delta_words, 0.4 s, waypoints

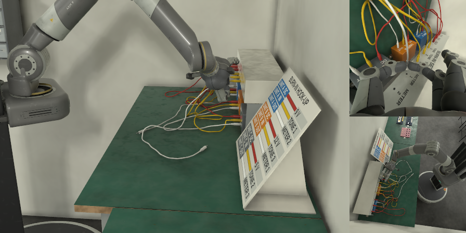R 193 415 1438, 42 54 73, 6 -82 57, 2, tips 0 -15 159, 30 93 177, 0 10 161, -30 93 177. Base. Camera 560, 0 35 94, 100 0 0

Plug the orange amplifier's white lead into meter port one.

R right 4 up 1 near 2 close 2t500510494i500501500m500485491r500501499 B500500500
